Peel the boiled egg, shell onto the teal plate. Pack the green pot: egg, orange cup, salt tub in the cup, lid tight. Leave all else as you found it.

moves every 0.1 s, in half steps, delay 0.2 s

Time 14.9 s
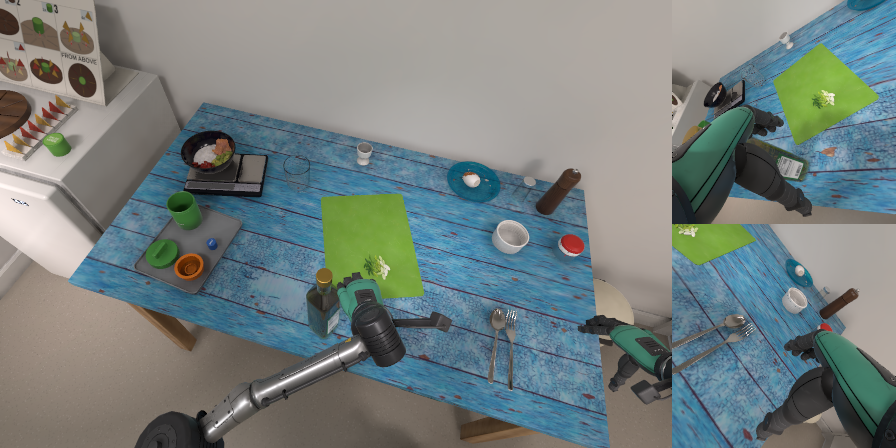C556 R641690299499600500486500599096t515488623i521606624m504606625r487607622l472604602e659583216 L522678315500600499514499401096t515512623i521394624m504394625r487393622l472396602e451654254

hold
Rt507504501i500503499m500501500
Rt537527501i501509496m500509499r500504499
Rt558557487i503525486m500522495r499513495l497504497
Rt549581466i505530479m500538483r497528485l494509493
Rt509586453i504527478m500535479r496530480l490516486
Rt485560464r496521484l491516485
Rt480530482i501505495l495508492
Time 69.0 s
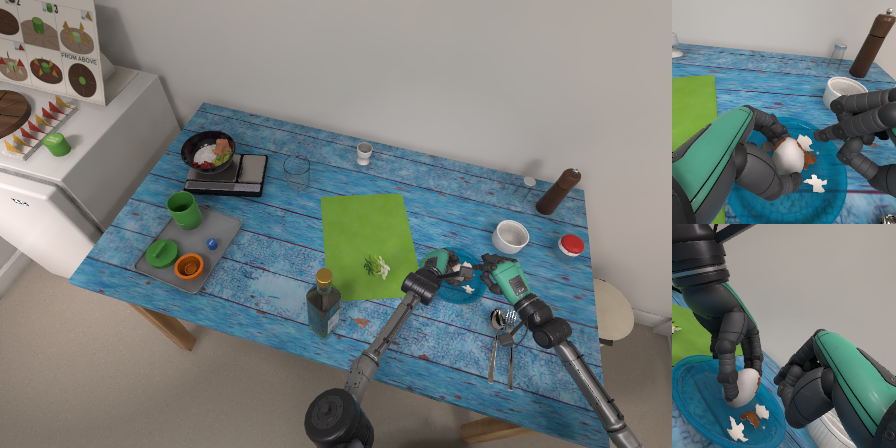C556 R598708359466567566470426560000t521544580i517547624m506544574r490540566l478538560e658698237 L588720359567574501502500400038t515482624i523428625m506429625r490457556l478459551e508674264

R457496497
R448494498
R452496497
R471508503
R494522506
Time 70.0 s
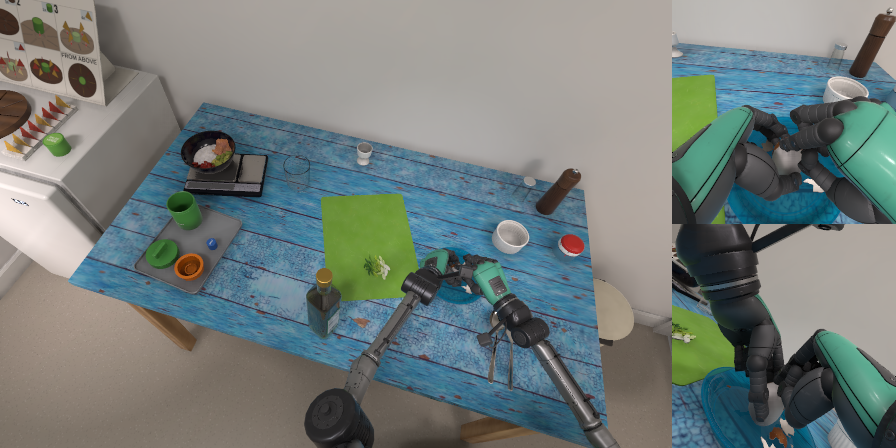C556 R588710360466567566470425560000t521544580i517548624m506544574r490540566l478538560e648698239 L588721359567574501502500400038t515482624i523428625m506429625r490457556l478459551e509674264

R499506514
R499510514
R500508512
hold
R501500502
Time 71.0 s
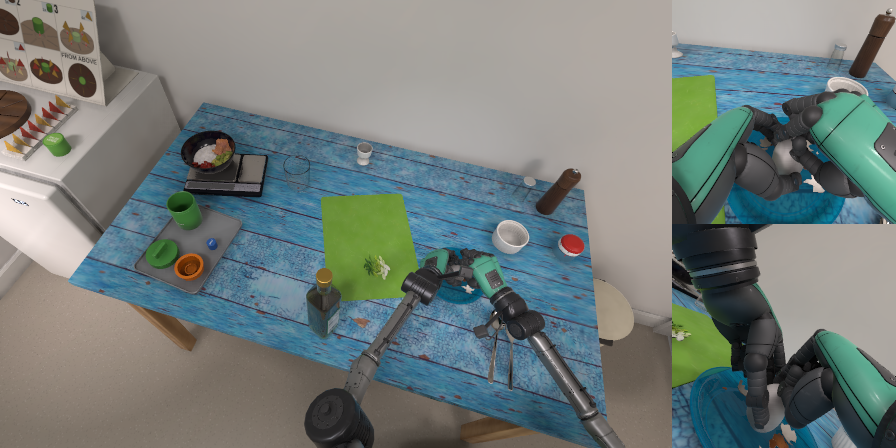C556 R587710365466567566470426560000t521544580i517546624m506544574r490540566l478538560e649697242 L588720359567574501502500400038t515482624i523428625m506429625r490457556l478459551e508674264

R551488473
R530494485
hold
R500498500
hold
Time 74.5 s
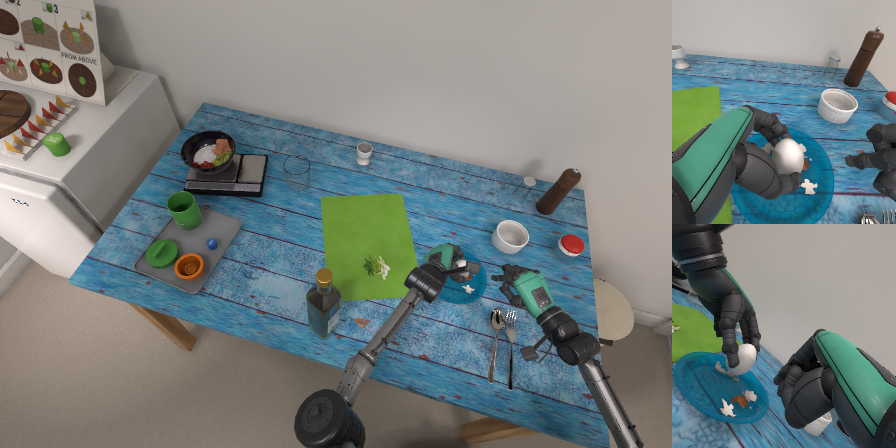C556 R609702346472575560477434572000t521544580i518547624m506544574r490540566l478538560e657702221 L587706356567574502502500400037t515482625i524429625m506429625r490457556l478459551e501671263

R560508424460532498500e526496464 L471410450499502503500
R560510424461532500500e524496470 L469410451
R559510427461532500500e507498473 L469410451
R559510427458532499500e493500476 L469412451
R561508426458532499500e489500481 L469410451
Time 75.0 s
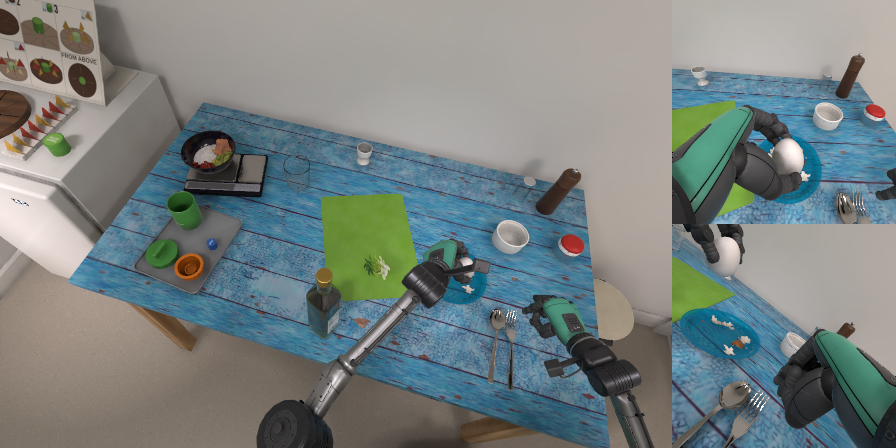C556 R625706325486592536502464593000t521544580i518547624m506544574r490540566l478538560e661701210 L579682343566575502502501400037t515482625i525429625m506429625r490457556l478459551e487663257

R560510424458532499500e496500486 L469410451499502503500
R556510429462530499500e508498493 L469412451
R537506456476518498500e509500499 L469410451
Re503500505 L469410451
L468410452
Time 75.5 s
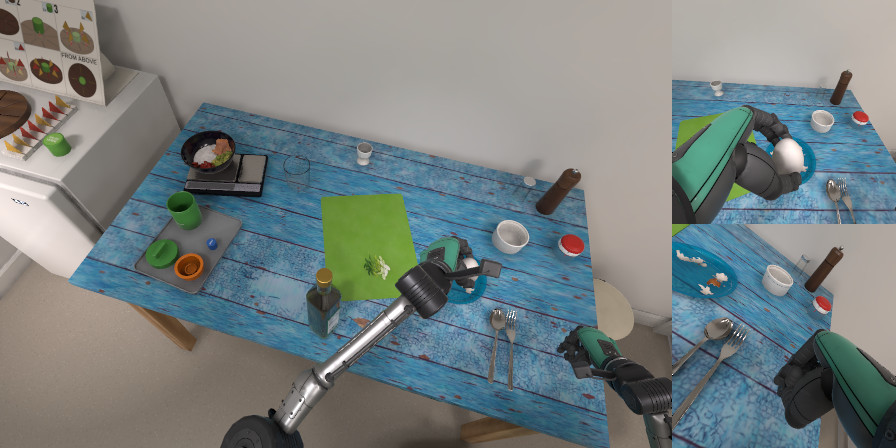C556 R640709304491599505528497596000t521544580i518547624m506544574r490540566l478538560e661701206 L570658330565576501502500400037t515482625i525429625m506429625r490457556l478459551e477653252

L468410452498500501500
L469410451
L473416453
L483448471500502500500
L494480490t502486497
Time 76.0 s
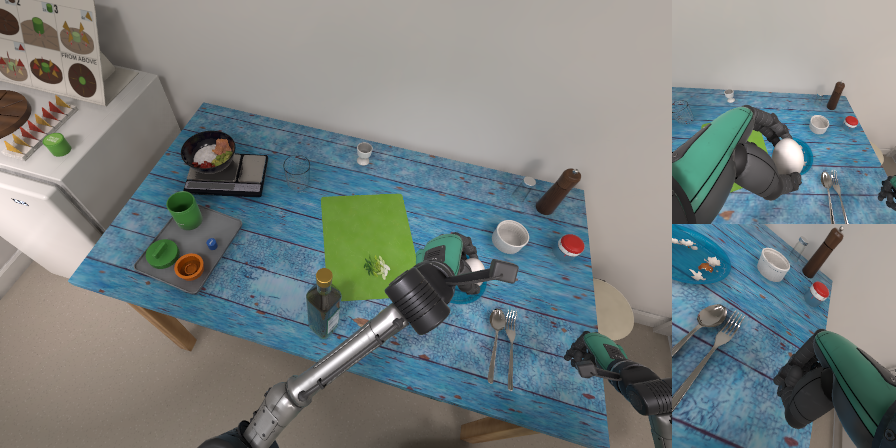C556 R641709304492600503529499596000t521544580i518547624m506544574r490540566l478538560e661701206 L561634317564577502502500400037t515482625i525429625m506429625r490457556l478459551e472643248

hold
hold
hold
L500498500
Rt500500502i499504501
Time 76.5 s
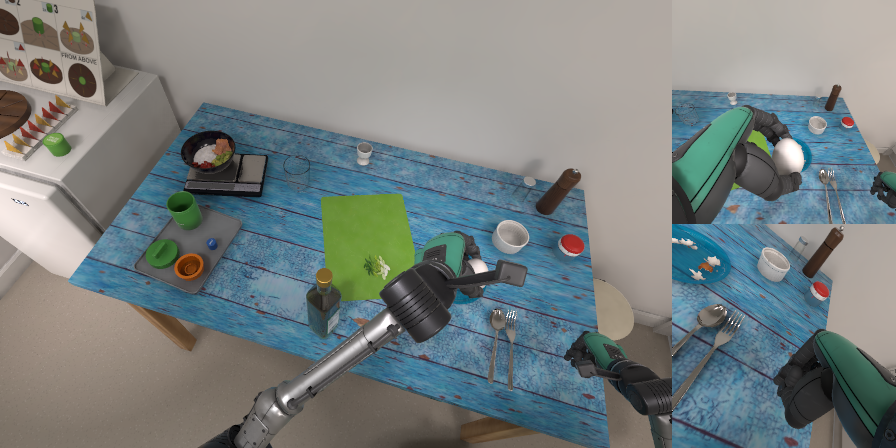C556 R641709304492600503529500596000t521544580i518547624m506544574r490540566l478538560e661701206 L560630315564577501501500400037t515482624i525429625m506429625r490457556l478459551e471642248

Rt499498516i499518504m500501511r500499505l500500501
Rt497482538i499537505m499514535r500501524l501498514
Rt495454541i501548501m498537547r498527550l499510538
Rt495450525i504542496m498557536r497554549l494543545
Rt497462505i502523496m499549515r497563527l493562527
Rt499483497i503510497m500526502r500534506l496553503
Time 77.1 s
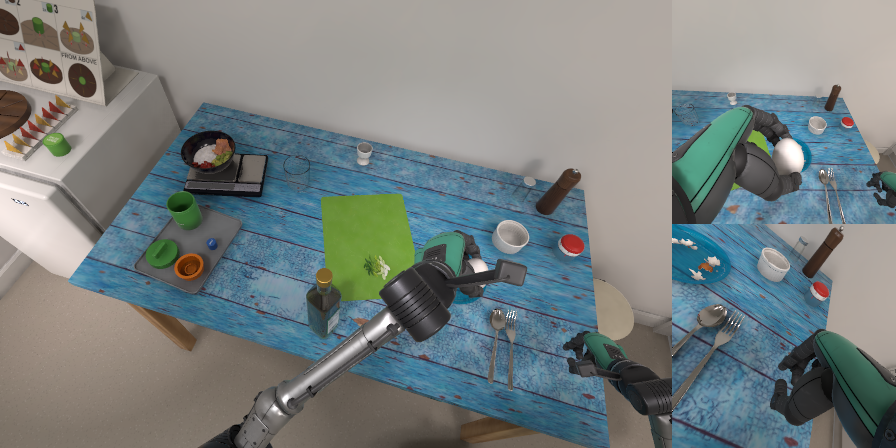C556 R641709304492600503529500596049t517515624i517589628m504567619r488552608l477541590e661701206 L560630315564577501501500400037t515482624i525429625m506429625r490457556l478459551e471642248

Rt500493498m500509499r501517498l500523495
Rr501507498l500510495
Rm500497500
Rl500503498
Lt502486498i498508499
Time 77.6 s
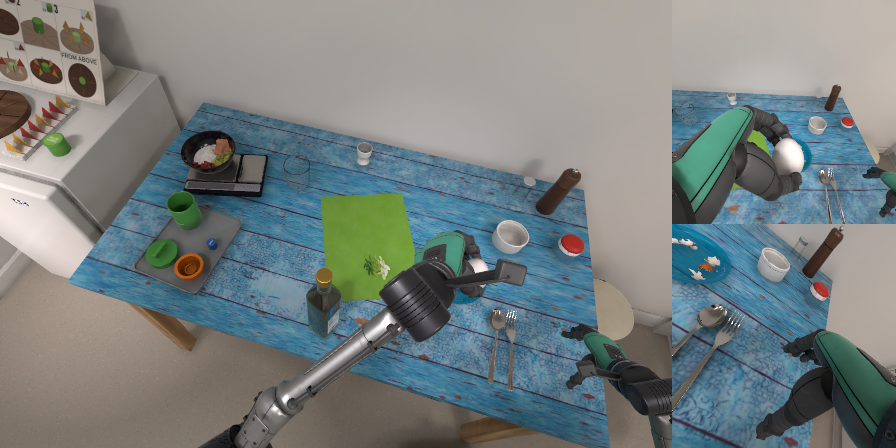C556 R641709304492600503529500596096t515488623i521602626m504606626r488605622l472603603e661701206 L560630315564577501501500400037t515482624i525429625m506429625r490457556l478459551e471642248

Rm500498500
hold
hold
hold
hold
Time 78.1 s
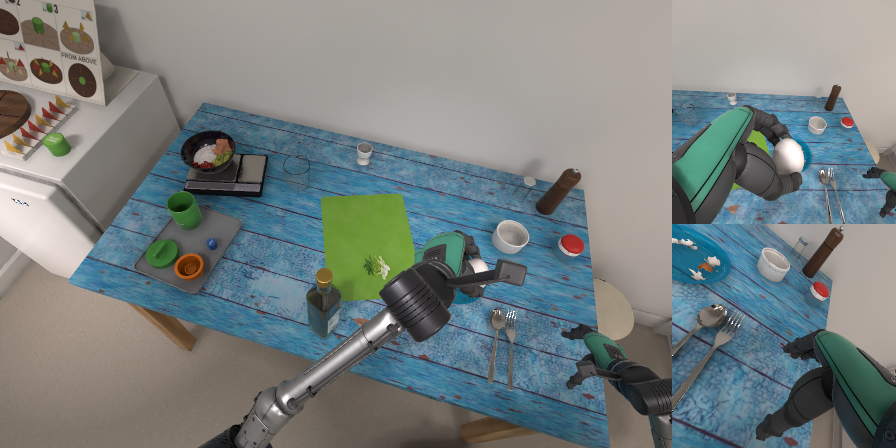C556 R641709304492600503529500596096t515488623i521602626m504601626r488606621l472604602e661701206 L560630315564577501501500400038t515482624i524429625m506429625r490457556l478459551e471642248

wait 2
B501503501
B506512504
B512524508
B518536513
B523546516
B526552518
B527555519
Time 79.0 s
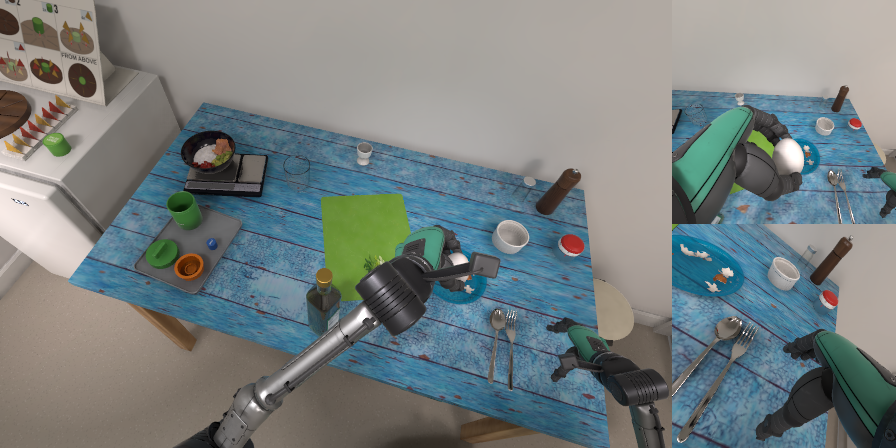C556 R627709310491600503526499596096t515488623i521602626m504601626r488606621l472604602e646701216 L545630319564577503504500400038t516482624i524429625m506429625r490457556l478459551e455642251

B527554519
B525549517
B521542515
B516533511
B511521507
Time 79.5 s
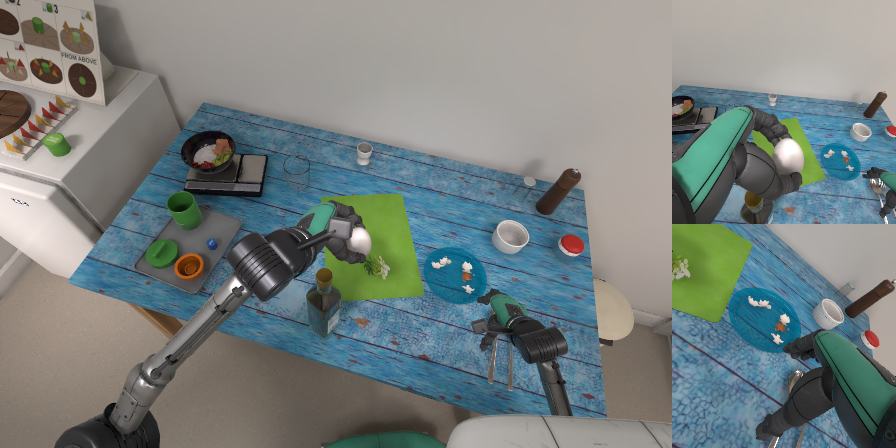C556 R589709326492600502520500598096t515488623i521602626m504601626r488606621l472604602e617701233 L507630330564576507511500401038t516482624i524429625m506429625r490457556l478459551e424642254

B505509503
Lt500485498m500505499
R508500498
hold
hold
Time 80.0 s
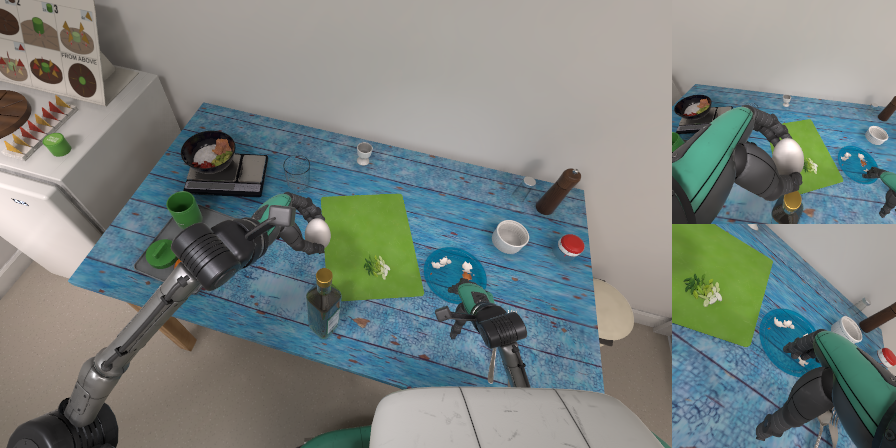C556 R580709330492600502518500598096t515488623i521602625m504601626r488606621l472604602e611701236 L498630332564576508513500401038t515482625i524429625m506429625r490457556l478459551e418642255

hold
hold
hold
hold
hold
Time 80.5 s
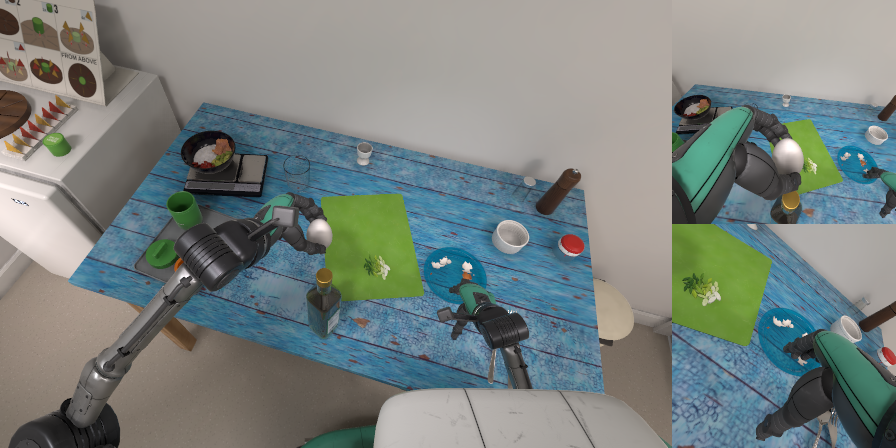C556 R580709330492600502518500598096t515488623i521602625m504601626r488606621l472604602e611701236 L498630332564576508513500401038t514482625i524429625m506429625r490457556l478459551e418642255

R496514470489510502500
R495530443481518504500e499496466 Lt502486497m500506498
R496544454486512504500e509494463
R500546484e510494473
R502536508
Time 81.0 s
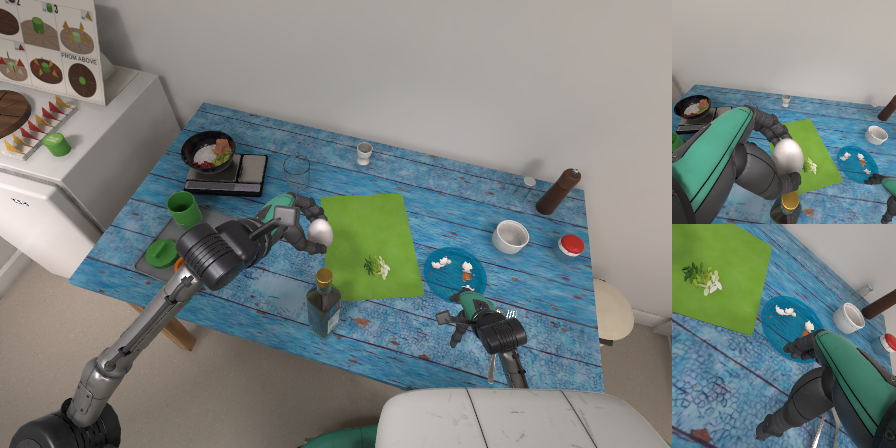C556 R579713322489599495526508596096t515488623i521602625m504601626r488607621l472604602e611700230 L498630332564576508513500401038t514482624i524429625m506429625r490457556l478459551e418642255

R503518521
R501506530502502499500
R499500535503504498500
R499500542503504498500e503504542
R497502548504506500500e504502546
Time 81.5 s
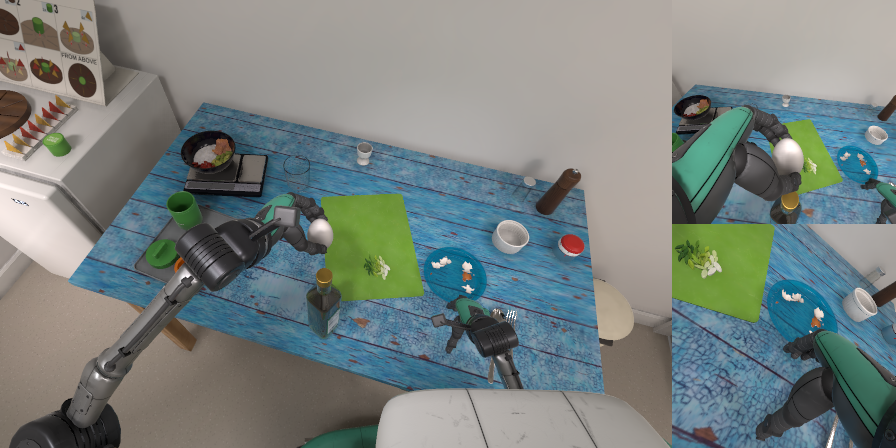C556 R579720326489599494527508596096t515488623i521602625m504601626r488607621l472604602e610701233 L498630332564577508513500401038t515482624i524429625m506429625r490457556l478459551e418642255

R500502553504506500500
R500502556503506498500m500501499
R501502557503506498500
R500502553504506500500m501501499
R501500534m501501500
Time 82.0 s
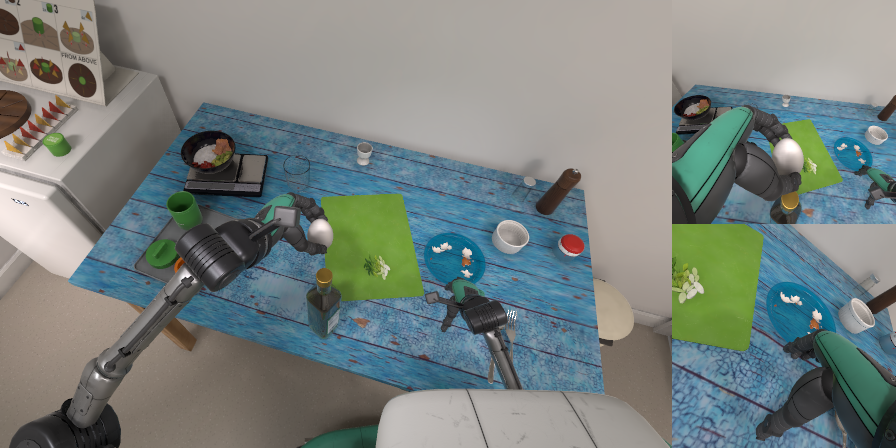C556 R579720340491600498532505595096t515488623i521602625m504601625r488607621l472604602e609701246 L498630332564577508513500401038t515482624i524429625m506429625r490457556l478459551e418642255

hold
Rm500500501
Rm499499501
R499500503
R501500518502502499500
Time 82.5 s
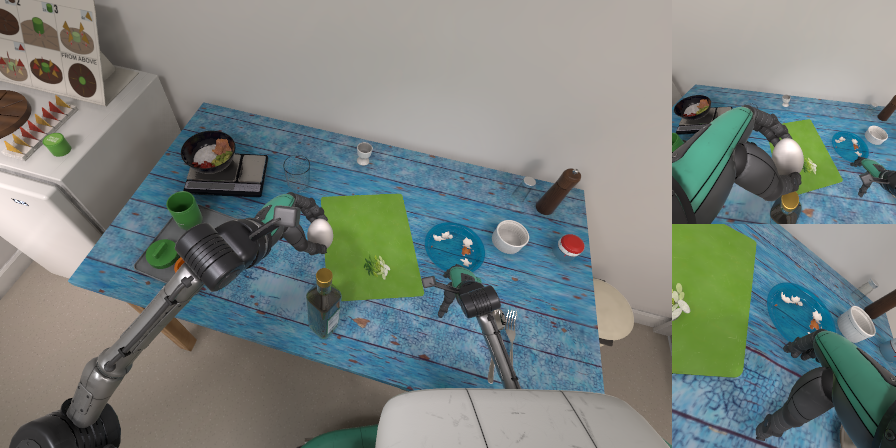C556 R580720346491600500534503594096t515488623i521602625m505602625r488607621l472604602e607701249 L498630332564577508513500401038t515482624i524429625m506429625r490457556l478459551e418642255

R504500535502504499500
R506502550502506499500m500500499e500492544
R506502559502506499500e505488553
R509500564502506499500
R511500567500506500500m501501500e499484558
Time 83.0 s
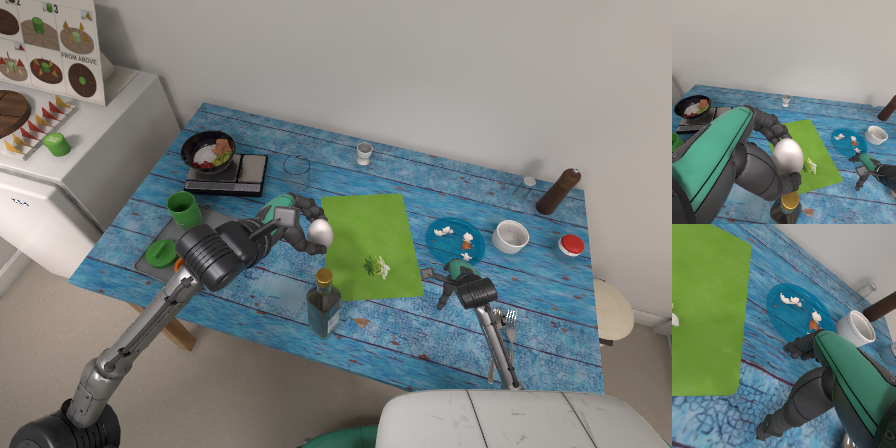C556 R580721355491600501537502593096t515488623i521602625m504601625r488607621l472604602e607700258 L498630332564577508513500401038t515482624i524429625m506429625r490457556l478459551e418642255

R512500569500506500500e499480558
R514500568502508499500e492480555
R514500568503508501500m500500501 Lt503486498
R516500567503506501500m499500501
R518500568502506499500
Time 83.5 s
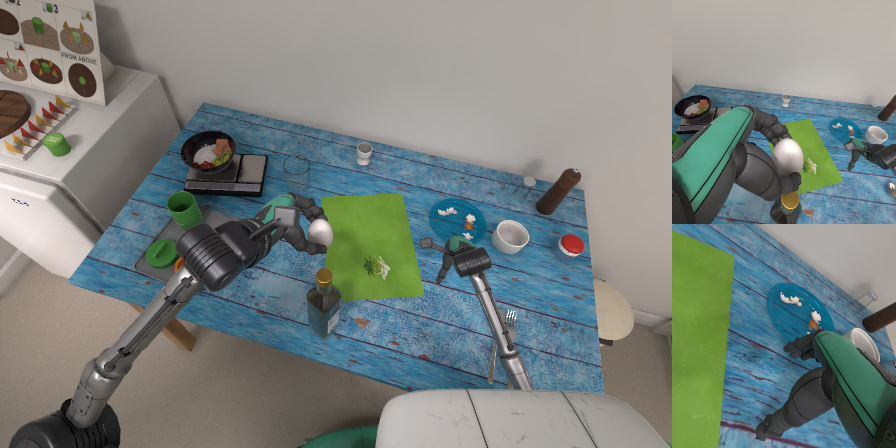C556 R583721373492600502543502590096t515488623i521603625m505602625r488607621l472604602e605695273 L498630332564577508513500401038t515482624i524429625m506429625r490457556l478459551e418642255

R520500567502506499500m499499500
R520498567502508499500
R520498567502508499500
R522498566503506501500e503454554
R524500562503506501500e507450552 Lt500486498
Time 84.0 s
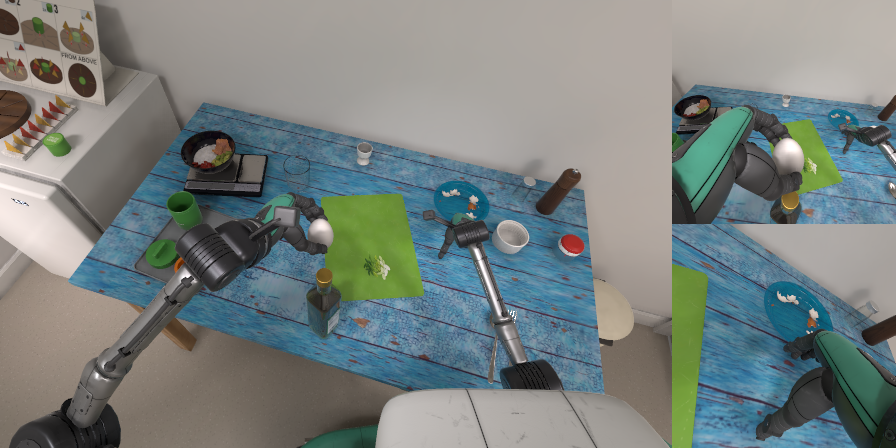C556 R588721392492600503548501588096t515488623i521603625m503601626r488607621l472604602e601686288 L498630332564577508513500401038t516482624i524429625m506429625r490457556l478459551e418642255

R527498556502506499500e496452546
R521498548502506499500m501501500e489456541
R516498539
R512498530502504499500
R507498517
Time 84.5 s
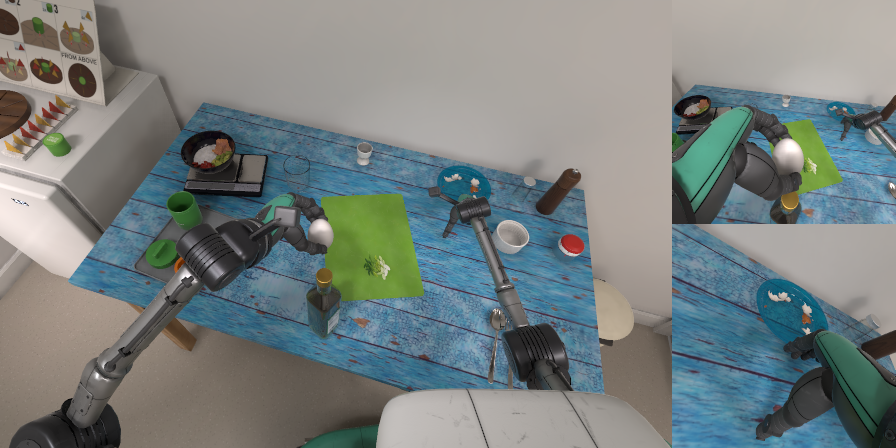C556 R594721407493600504552500585096t515488623i521603625m504601626r488607621l472604602e600673300 L498630332564577508513500401038t515482624i524429625m506429625r490457556l478459551e418642255

hold
R502500499
hold
R500498496t500504501i500499500m500501499r500496500l500496502
R490490483
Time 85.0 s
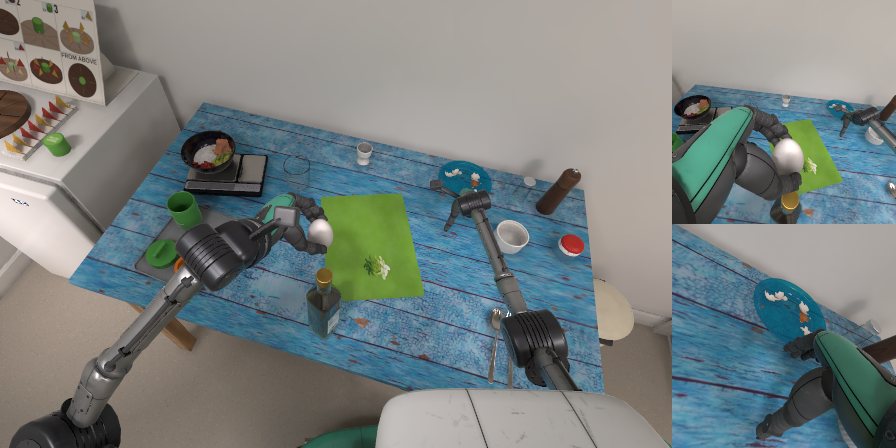C556 R596721410493600505553500585096t515488623i521603625m504601626r488607621l472604602e599670302 L498630332564577508513500401038t515482624i524429625m506429625r490457556l478459551e418642255

R478480466m500501500l500497502
R468460452
R462440441
R458424439l500501500
R460420442499498503500
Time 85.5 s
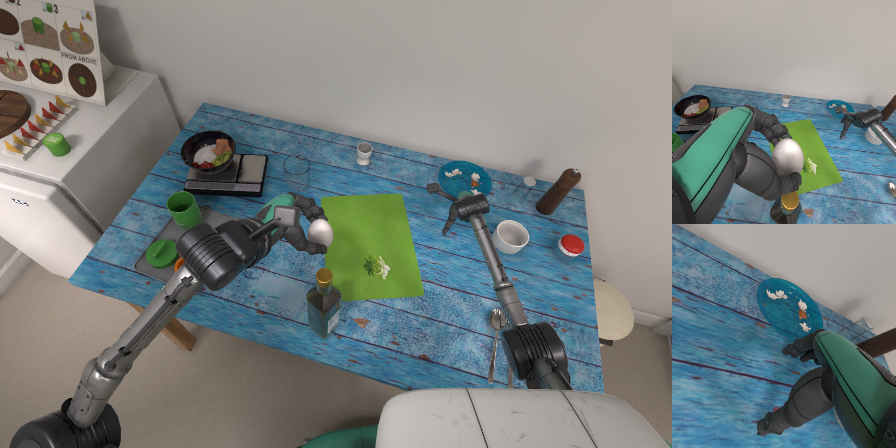C556 R591715402493600505554499584094t515492624i521598627m504603625r488603621l472601604e602679295 L498630332564577508513500401038t515482624i524429625m506429625r490457556l478459551e418642255

R461424449502492515500
R466428453505488529500
R466424453508486534500
R462418450510484538500
R458414448510484538500e519510485
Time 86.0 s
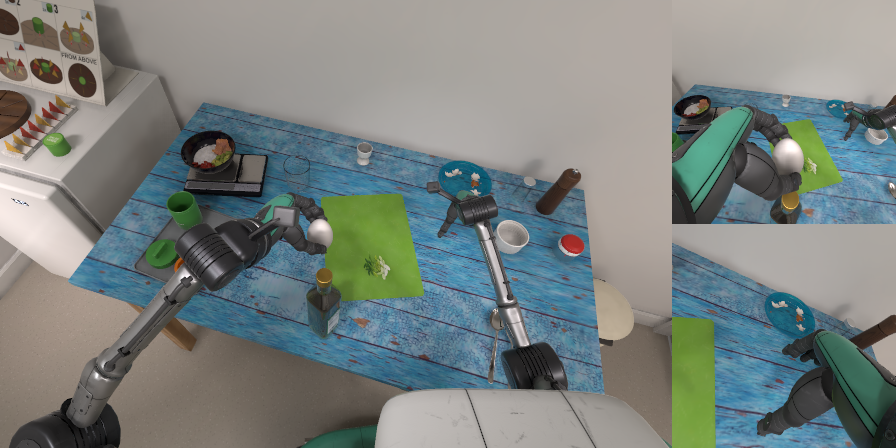C556 R580694388479597509549503587094t515492624i521598627m504603625r488603621l472600605e603685288 L498630332564576508513500401038t515482624i524429625m506429625r490457556l478459551e418642255

R457414449509484539500e519506489
R457414449509482539500
R459416450510482538500e498508489
R459416450510484538500e505504493
R459416450510484541500e510502494
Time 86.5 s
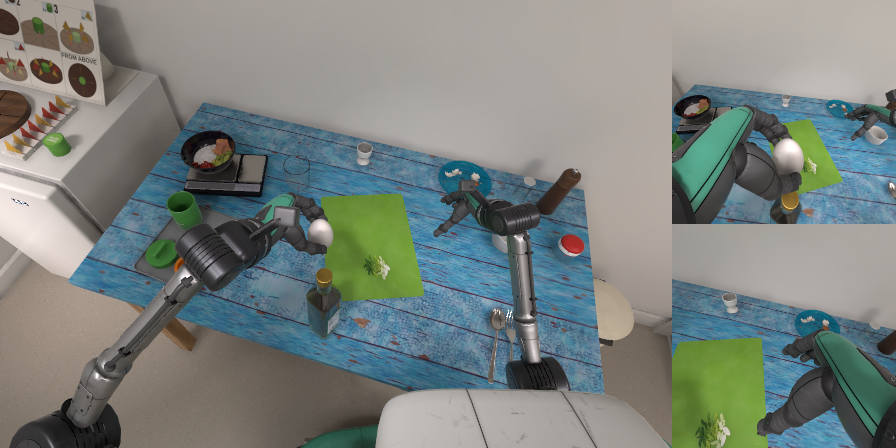C556 R568672374447584513533507594094t515492624i521598627m504603625r488603621l472600605e605688284 L498630332564577508513500401038t515482624i524429625m506429625r490457556l478459551e418642255

R457416449510484541500e507502496
R458418451510484538500e495504496
R458418451510484538500e501502497
R458418451510484538500e498502497
R458418451510484538500e502500499
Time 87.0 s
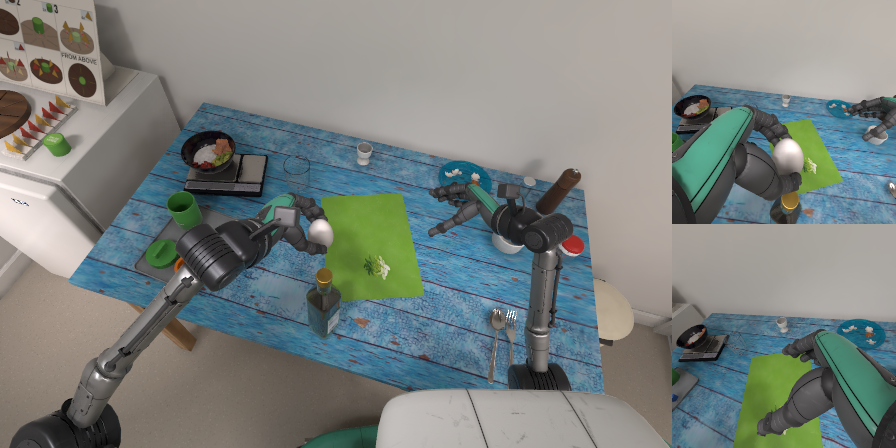C556 R555649360420559511517505598094t515492624i521598627m504603625r488603621l472600605e606689283 L498630332564577508513500401038t515482624i524429625m506429625r490457556l478459551e418642255

R461424453509484536500e493502500 Lt502486498m501505499
R476454470506490522500e490504499
R491482489
hold
R501500502
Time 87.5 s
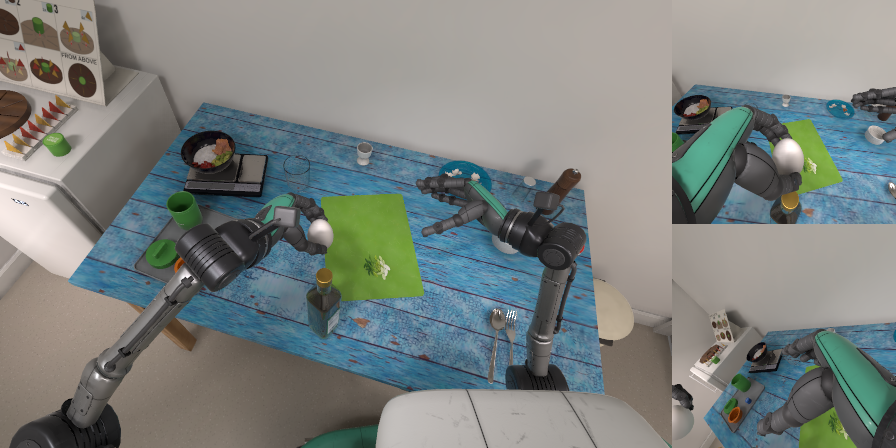C556 R546631349406535504504500600094t515492624i521598627m504603625r488603621l472600605e604689283 L498630332564577508513500401038t515482625i524429625m507429625r490457556l478459551e418642255

hold
B500502499
B501507497
B501512496
R495500499500500500500 B502516494
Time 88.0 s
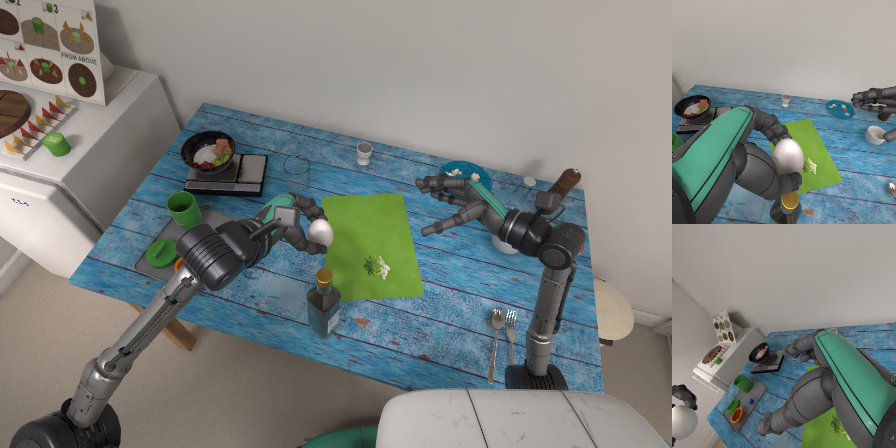C556 R546631349406535504505500600094t515492624i521598627m504603625r488603621l472600605e603689282 L498630332564577508513500401038t515482625i524429625m507429625r490457556l478459551e417642256

B502521492
B503526490
B503530488
B504533487
B505538485
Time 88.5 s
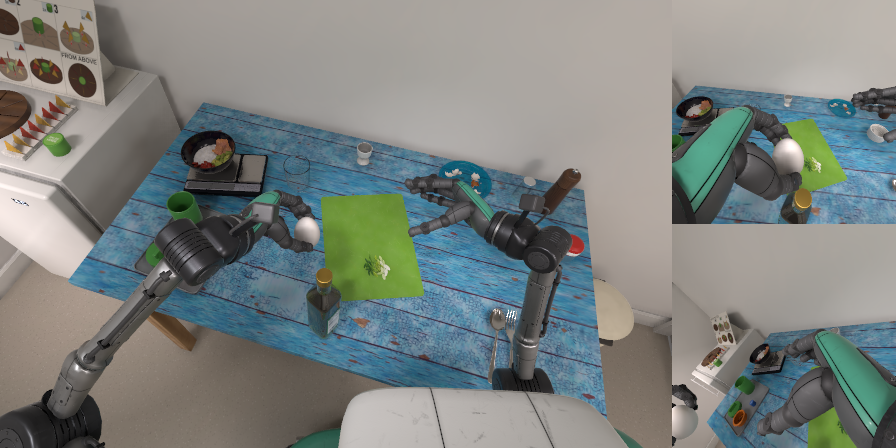C556 R539631349406534507507500600094t515492624i521598627m504603625r488603621l472600605e593689280 L490630333564577506510500400038t515482625i524429625m507429625r490457556l478459551e406642259

B505542484
B505546482
B506549481
B507552479
B507555478
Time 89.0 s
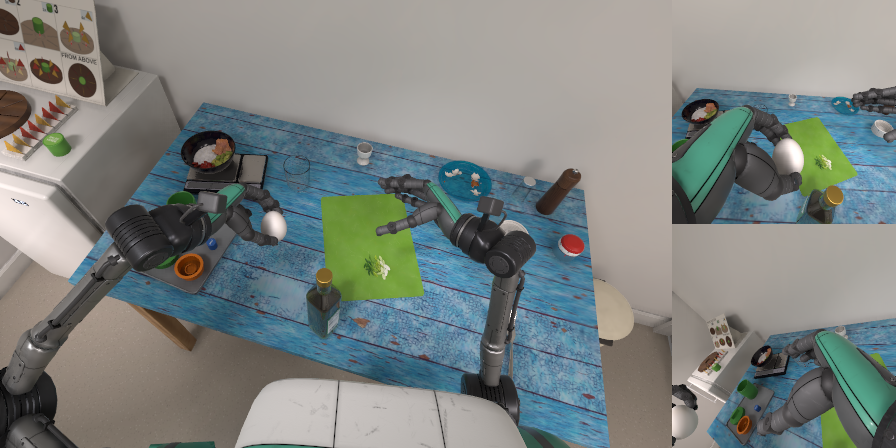C556 R524631349407534513514500599094t515492624i521598627m504603625r488603621l472600605e573689277 L474630336564577502504500400038t515482625i524429625m507429625r490457556l478459551e385642268

R499500503 B507558477
B507561476
B508563476
B508564475
B509565474
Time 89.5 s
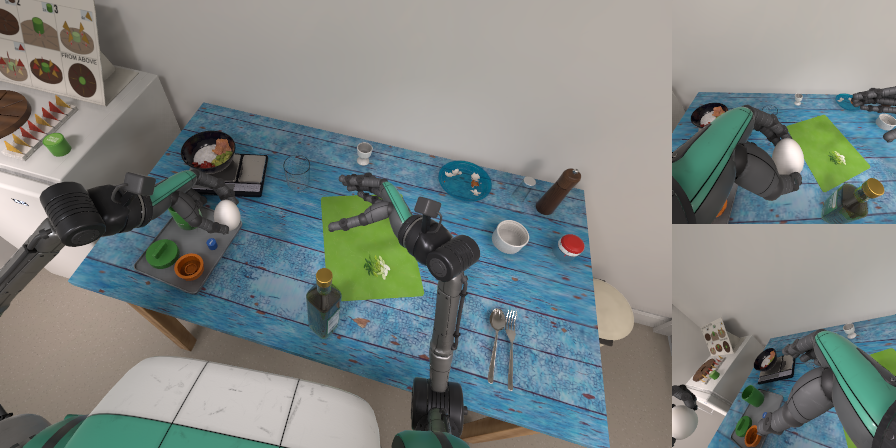C556 R503631350408534521522500598094t515492624i521598627m504603625r488603621l472600605e546689274 L453630342564577497495500400038t515482625i524429625m507429625r490457556l478459551e357642282

B509567473
B509568473
B508569473
B509569473
B509569473
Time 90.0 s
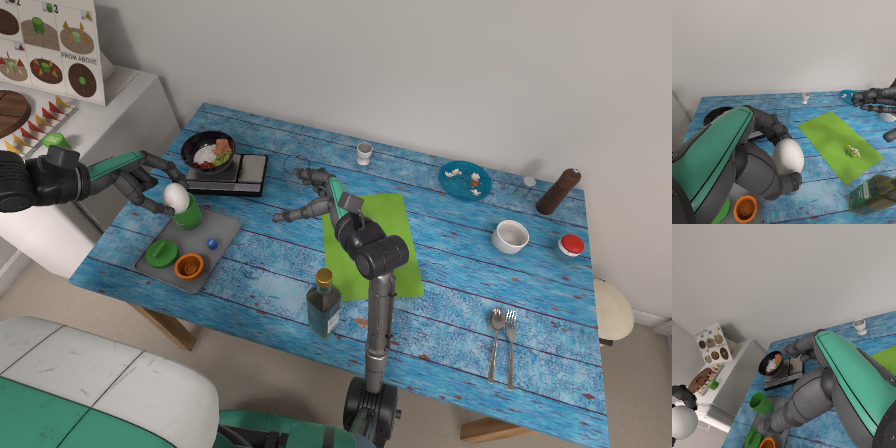C556 R480631355411534530532500595094t515492624i521598627m504603625r488603621l472600605e514689274 L429630351564577490485500401038t515482625i524429625m507429625r490457556l478459551e328642301

B509568474
B508567474
B508566474
B508565474
B508564475
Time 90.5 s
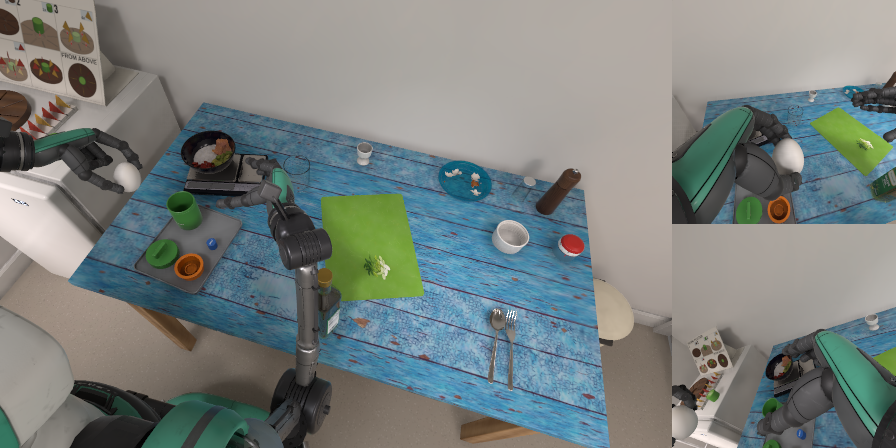C556 R456631361414535538541500591094t515492624i521598627m504603625r488603621l472600605e482689278 L405630362562577484475500403038t515482625i524429625m507429625r490457556l478459551e299642323

B508562476
B508559477
B507556478
B506553479
B506550480
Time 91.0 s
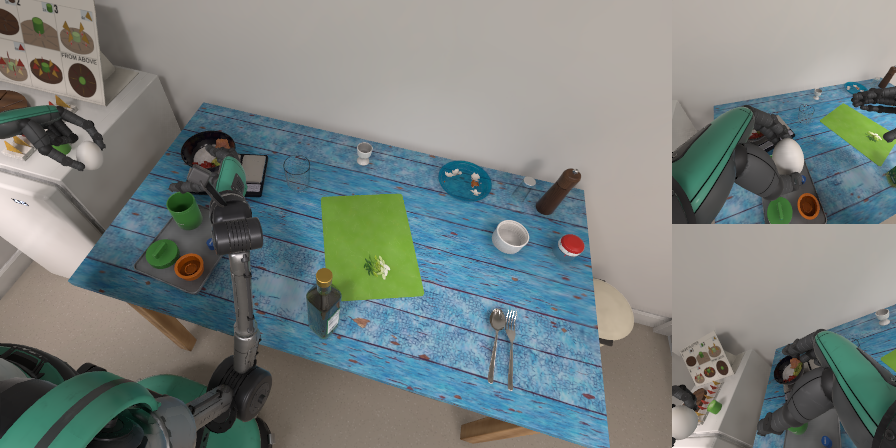C556 R435631369418535546549500587094t515492624i521598627m504603625r488603621l472600605e454689283 L384630375561576478466500406038t515482625i524429625m507429625r490457556l478459551e276642345

B506547481
B505544483
B505540485
B504536486
B503531487
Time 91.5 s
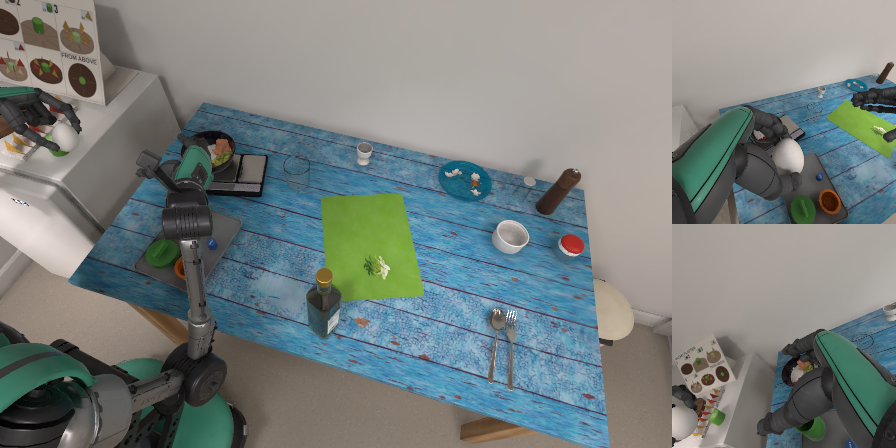C556 R419631376422535552555500583094t515492624i521598627m504603625r488603621l472600605e434689289 L369630386559576474460500408038t515482625i524429625m507429625r490457556l478459551e260642363

B503527489
B503522492
B502518493
B501513495
B501509496
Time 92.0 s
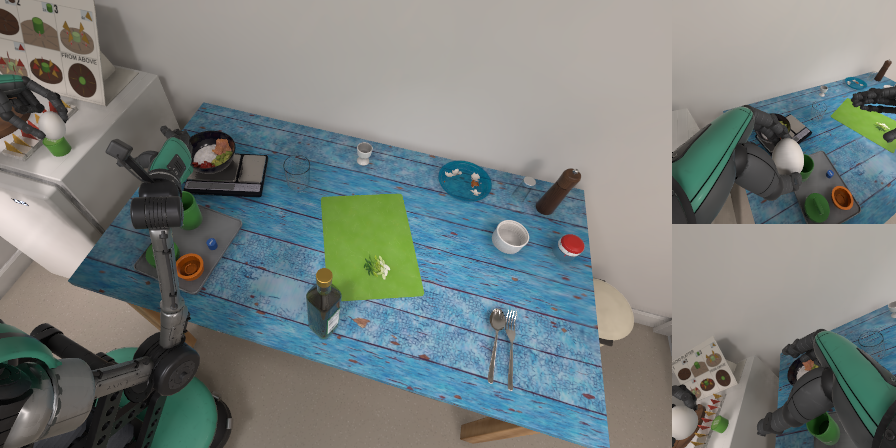C556 R411631381424535555559500581094t515492624i521598627m504603625r488603621l472600605e422689293 L361630393558576472456500410038t515482625i524429625m507429625r490457556l478459551e252642373

hold
hold
hold
hold
hold
